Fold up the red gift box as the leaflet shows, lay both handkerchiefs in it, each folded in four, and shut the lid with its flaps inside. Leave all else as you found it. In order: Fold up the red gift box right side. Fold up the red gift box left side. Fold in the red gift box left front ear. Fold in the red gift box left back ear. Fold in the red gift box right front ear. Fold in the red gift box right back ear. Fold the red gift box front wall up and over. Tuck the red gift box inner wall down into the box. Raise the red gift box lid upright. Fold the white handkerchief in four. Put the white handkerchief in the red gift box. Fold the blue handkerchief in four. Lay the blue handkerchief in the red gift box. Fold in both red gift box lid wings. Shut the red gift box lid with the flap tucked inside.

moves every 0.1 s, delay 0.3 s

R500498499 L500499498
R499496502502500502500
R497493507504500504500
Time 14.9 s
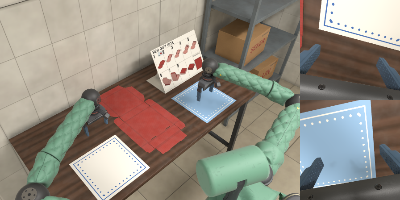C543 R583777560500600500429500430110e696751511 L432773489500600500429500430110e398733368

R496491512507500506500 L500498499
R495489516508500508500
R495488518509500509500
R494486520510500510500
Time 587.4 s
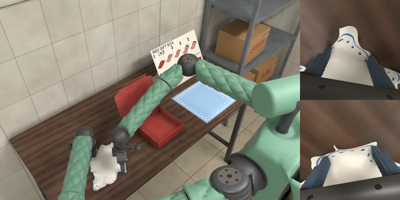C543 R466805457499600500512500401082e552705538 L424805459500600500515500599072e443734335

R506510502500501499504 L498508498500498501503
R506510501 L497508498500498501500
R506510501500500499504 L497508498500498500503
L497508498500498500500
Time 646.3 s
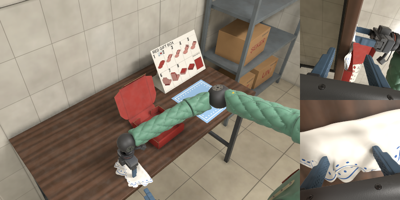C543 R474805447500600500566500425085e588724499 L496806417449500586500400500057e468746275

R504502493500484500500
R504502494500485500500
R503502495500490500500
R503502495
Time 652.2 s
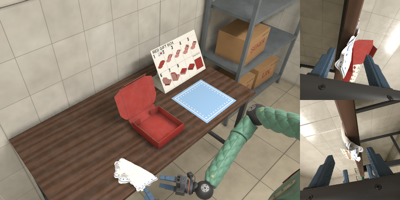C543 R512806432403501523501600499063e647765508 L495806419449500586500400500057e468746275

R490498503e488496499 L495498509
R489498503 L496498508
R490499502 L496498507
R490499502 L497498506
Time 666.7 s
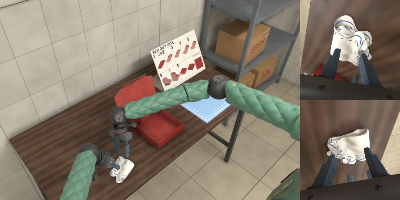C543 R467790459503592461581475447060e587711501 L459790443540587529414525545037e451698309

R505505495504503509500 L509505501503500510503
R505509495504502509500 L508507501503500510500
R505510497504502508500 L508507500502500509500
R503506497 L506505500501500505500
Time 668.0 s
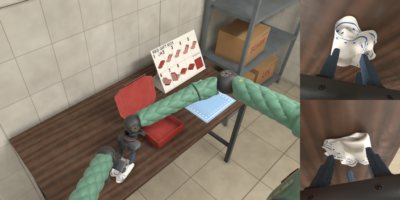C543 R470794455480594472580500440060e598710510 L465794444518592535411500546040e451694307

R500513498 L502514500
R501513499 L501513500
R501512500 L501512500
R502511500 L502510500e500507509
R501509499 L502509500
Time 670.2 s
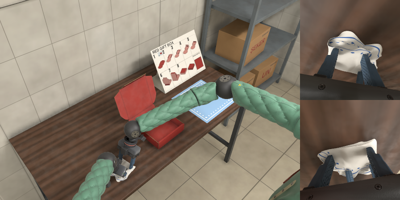C543 R469804455479594472580500441063e596716507 L464804444518591536411500546044e451698310

hold
R505510502501498500504 L501512495498499501505
hold
R505510503501499499504 L501512495498499501505
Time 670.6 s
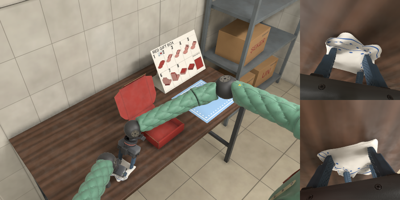C543 R469804455480593471582500442067e596716507 L464804444518591537410500544051e451698310

hold
R505510503501498499504 L501512495498499500505
L500512494
R505510503
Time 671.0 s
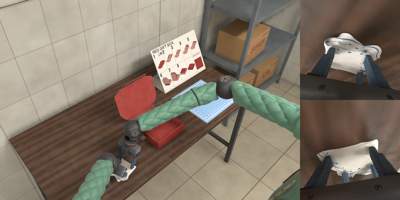C543 R470804456480593470583500444072e597717508 L464804444517591537410499543057e451698310

hold
hold
R504510503502499499500
hold
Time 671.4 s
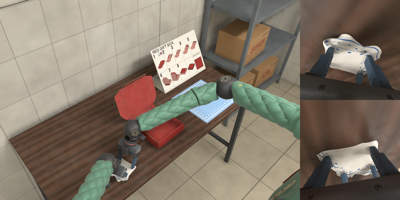C543 R470804456480593470584500445075e597717508 L463804443517591537409500542060e451698309

hold
R504510502
R504510502501500499503 L501512495498500501503
R504511503 L500512494
R505511503501499499500 L500513494498499501504
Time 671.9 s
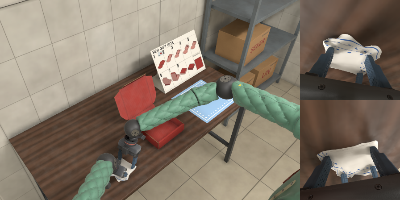C543 R470804456481593470584500446075e597717508 L463804443517591537409500542061e451698309

R505511504 L500513494
R505511504501499499503 L500513494497500501504
R505511504502499499500 L500513494
R505511504502498499503 L500513494498500501503
R505511504 L499513493
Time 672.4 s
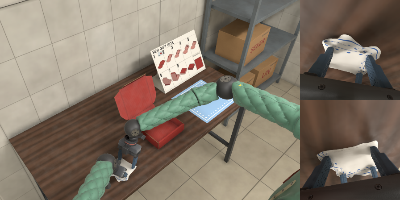C543 R470804456481593470585500447077e597717508 L463804443517591538409499541063e451698308

R506511504501498499503 L499513493498500501503
L499513493
R505511505502499499503 L499513493497500501504
R506511505502499499500
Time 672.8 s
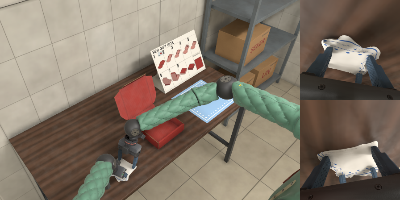C543 R470804456481593469586500448080e597717508 L463804443517591538409500541066e451699308

R506511505 L499513493
hold
R505511504502499499500
hold
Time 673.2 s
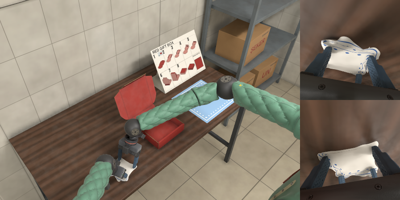C543 R471804457482593469586500450082e598718508 L463804442517591538409500541069e451699308

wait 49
R505511505502499499504 L499513493497500501503
R506511505502499499505 L499513493497500501505
hold
R505511505502500499505 L499513493497500502505
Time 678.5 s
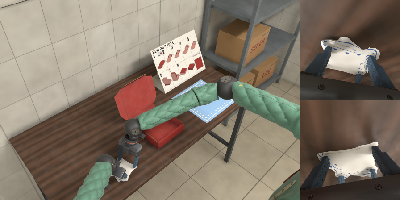C543 R471804457482593469587500450082e598718508 L462804442517591538409500542069e451699307

R505511505 L499513493
R506511505502500499504 L500513493497500501504
L500512493
R505511505502499499504 L501512493498501502503
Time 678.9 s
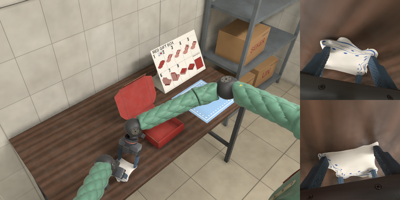C543 R471804457482593469587500451088e598718508 L462804442517591538409500541076e451699307

hold
R505511505501500499504 L501512494498502502503
L501512493
R505511505
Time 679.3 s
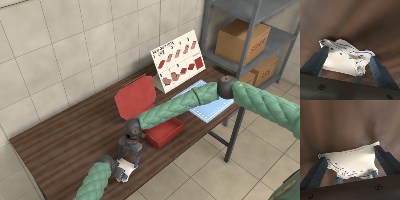C543 R471804458483593469587500451091e598718508 L462804441517591538409501541080e451699306

R505511505502500499500
L501512494
hold
hold
R504511503502500499490 L500512496498500502500
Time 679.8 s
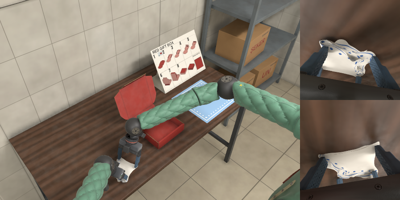C543 R472804458482593468587500451093e599718509 L462804441518591538409500541082e451699306

R504511502502500499496 L500512497498499502497
R503510501 L500511498
R502510499502500499503 L500511500498499502495
R501509498 L500510501
R500508497 L500508502499498502500
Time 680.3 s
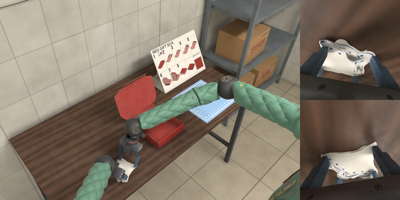C543 R472804458482593469587500451087e599718509 L461804441517591537408501540082e451699306

R500505497 L500506502
R501503497e495502496 L500504501
R502501498e496501497 L501501501
R502498498 L501499500e500500507
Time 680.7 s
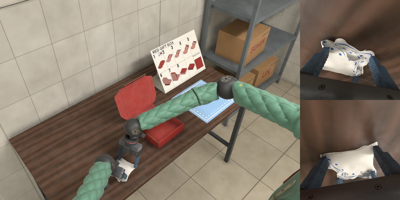C543 R471804458483594470587500451087e598717508 L461804441516592537408501538078e451698307

R502495498 L502496500e500499507
R502492498 L502492500e500499506
R503487499 L502486500e500499504
R503481500500500501497 L502482499e499497503
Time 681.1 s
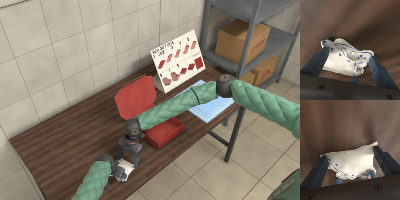C543 R471804457483594470587500451087e598716508 L461804442515592536408501538077e451698307

R506479502502502503500 L503484499500500500500e500498504
R510480503505504505496 L502488500
R511476505507506507500 L501489501
R512481502507506506496 L501494499
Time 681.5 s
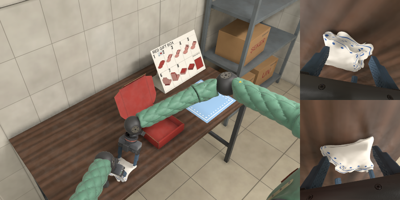C543 R472798457482594471587501451084e598713509 L461799442514592537408499538077e451695306

R512480502507507507500 L500493502499501501500
R513481500508506507496 L500494505498501501495
R514486500508506507500 L501496506498501501500
R513487498508506507497 L501496506497501501491
